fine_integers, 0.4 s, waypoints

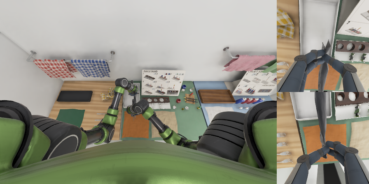R 298 42 170, 6 -3 -100, 0 -100 3, 0, tips 0 8 139, 12 16 145, -12 17 145. L 479 45 170, 7 -3 -100, 0 -100 3, 0, tips 0 7 141, 12 -3 144, -12 -1 144. Base. Head 0 63. Camera 96 0 959, 46 0 -89, 0 -100 0
29844,4184,17028,31060,8,978,0,0,800,13939,1151,1552,14514,-1151,1677,14540,47943,4513,17042,31088,34,1109,0,0,709,14100,1152,-259,14403,-1151,-130,14350,0,0,0,19,10935

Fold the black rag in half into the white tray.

36686,4093,16785,30560,113,2486,0,0,2387,12825,1151,-154,13798,-1151,-133,13797,54913,3879,16893,30560,134,2587,0,0,-1090,13089,1151,1347,13524,-1151,1238,13623,-5,-12,1,22,10935
